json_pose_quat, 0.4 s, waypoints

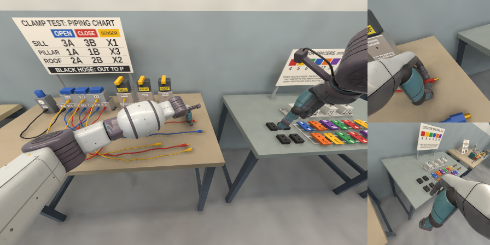R 540 -392 258, 14 17 -98, 50 -86 -7, 60, tips 22 3 153, 21 113 154, 9 54 92. L 863 -98 0, 5 -34 -94, -100 -5 -3, 3, tips 24 -40 133, 27 -71 136, 9 -54 93. Base. Head -4 40. Camera 227 -6 531, 76 -5 -64, -7 -100 0
{"right": {"position": [0.540, -0.392, 0.258], "rotation": [0.063, -0.961, -0.253, -0.091], "gripper": 0.060, "thumb": [0.022, 0.003, 0.153], "index": [0.021, 0.113, 0.154], "middle": [0.009, 0.054, 0.092]}, "left": {"position": [0.863, -0.098, 0.000], "rotation": [0.107, 0.713, -0.680, 0.136], "gripper": 0.003, "thumb": [0.024, -0.040, 0.133], "index": [0.027, -0.071, 0.136], "middle": [0.009, -0.054, 0.093]}, "base": [0.000, 0.000, 0.000], "head": [-0.070, 0.699]}

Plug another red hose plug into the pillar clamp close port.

{"right": {"position": [0.540, -0.392, 0.257], "rotation": [0.063, -0.962, -0.248, -0.092], "gripper": 0.061, "thumb": [0.021, 0.003, 0.153]}, "left": {"position": [0.864, -0.084, 0.028], "gripper": 0.000, "thumb": [0.025, -0.045, 0.131], "index": [0.028, -0.067, 0.134], "middle": [0.009, -0.055, 0.086]}, "base": [0.000, 0.001, 0.000]}
